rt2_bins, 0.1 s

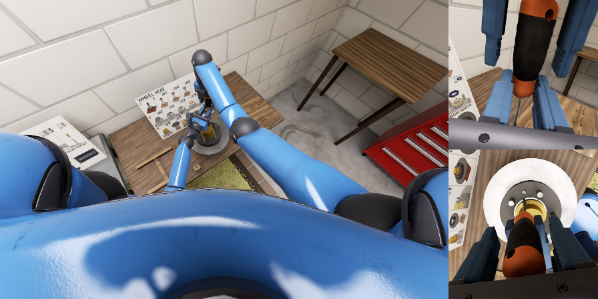R 607 130 315, 0 0 -100, -35 -94 0, 60. L 598 132 281, 94 -35 0, -35 -94 0, 27. Base. Camera 89 5 917, 40 3 -92, 8 -100 0

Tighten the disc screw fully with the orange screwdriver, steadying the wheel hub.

0 127 128 128 128 126 128 202 128 128 128 128 128 128 254 128 128 128
